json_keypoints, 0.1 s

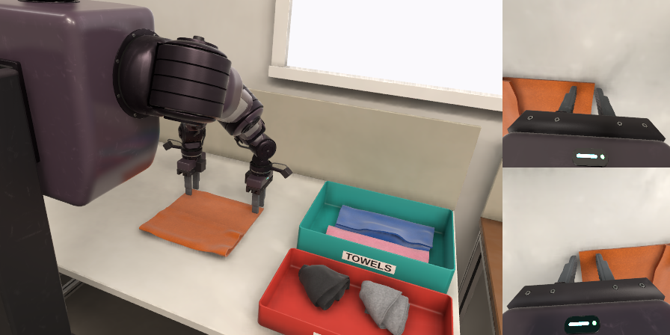R 619 -119 836, 0 0 -100, -100 -3 0, 36. L 612 123 836, 0 0 -100, 100 2 0, 36. Base. Camera -380 -521 1498, 82 36 -44, 42 -91 5
{"right": {"points": [619.5, -119.6, 956.3, 646.8, -118.7, 836.2, 591.1, -120.2, 836.5]}, "left": {"points": [612.5, 123.4, 956.1, 640.3, 124.1, 836.1, 584.2, 122.8, 836.2]}, "base": [0.0, 0.0, 0.000]}

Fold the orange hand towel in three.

{"right": {"points": [619.3, -119.9, 954.8, 646.8, -119.0, 834.8, 591.1, -120.5, 834.9]}, "left": {"points": [612.4, 123.7, 955.5, 640.3, 124.4, 835.5, 584.2, 123.0, 835.6]}, "base": [-0.1, 0.0, 0.000]}
